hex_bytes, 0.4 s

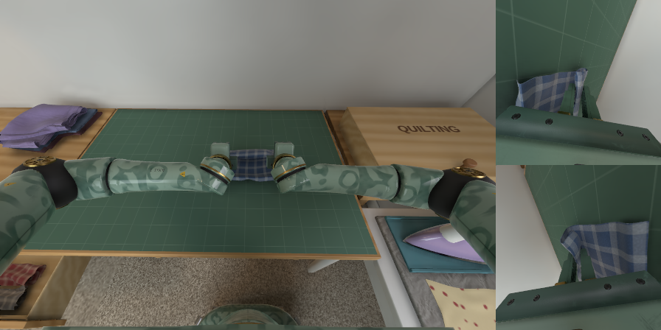R 99 459 409, 1 57 82, -1 82 -57, 10. L -74 458 405, 1 58 82, 1 -82 58, 14. Base. Head 0 52. Camera 1284, 0 78 62, 100 0 0

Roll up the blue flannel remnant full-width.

8007938018147FD800C37804875805800800800C30800800800800800
